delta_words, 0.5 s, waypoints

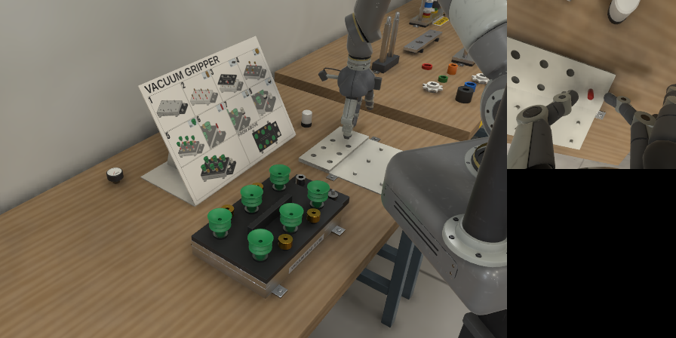R 277 662 1199, 0 100 0, 38 0 93, 46, tips 0 -36 176, 30 125 157, 0 33 178, -30 121 161. Base. Camera 1510, 0 56 83, 100 0 0

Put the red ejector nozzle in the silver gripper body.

R down 2 tipaway 0 close 17t500509500i500500500m500491500r500505495 B500500500
